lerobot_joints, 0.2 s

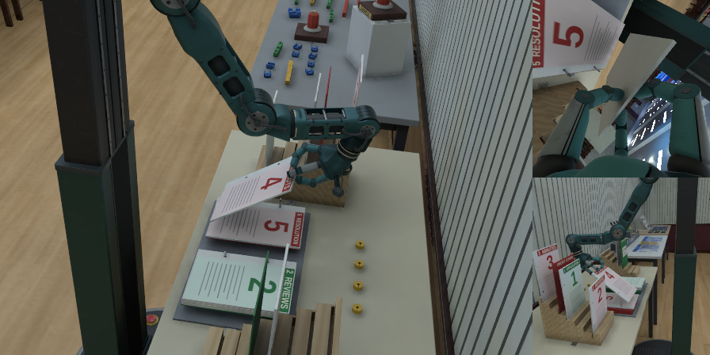R joints -16 25 66 6 -109 -161, 341 130 949, -85 4 -52, -52 2 85, 21, tips 0 -4 146, 23 13 138, -23 13 137. Torso joints 819. Base. Camera 445 -1264 1900, -10 82 -57, 99 16 6
{"j1.pos": -16.1, "j2.pos": 25.1, "j3.pos": 65.9, "j4.pos": 6.4, "j5.pos": -108.6, "j6.pos": -160.6, "grip.pos": 14, "thumb_x.pos": 0.0, "thumb_y.pos": -3.6, "thumb_z.pos": 146.0, "index_x.pos": 22.7, "index_y.pos": 13.1, "index_z.pos": 137.7, "middle_x.pos": -22.7, "middle_y.pos": 13.1, "middle_z.pos": 137.2, "t1.pos": 819.3, "forward.pos": 0.0, "left.pos": 0.0, "turn_left.pos": 0.0}

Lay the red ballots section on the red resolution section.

{"j1.pos": -17.9, "j2.pos": 25.5, "j3.pos": 60.3, "j4.pos": 5.6, "j5.pos": -103.3, "j6.pos": -161.8, "grip.pos": 15, "thumb_x.pos": 0.0, "thumb_y.pos": 14.7, "thumb_z.pos": 131.7, "index_x.pos": 18.5, "index_y.pos": 11.4, "index_z.pos": 135.4, "middle_x.pos": -18.6, "middle_y.pos": 11.5, "middle_z.pos": 135.3, "t1.pos": 819.4, "forward.pos": -0.1, "left.pos": 0.0, "turn_left.pos": 0.0}
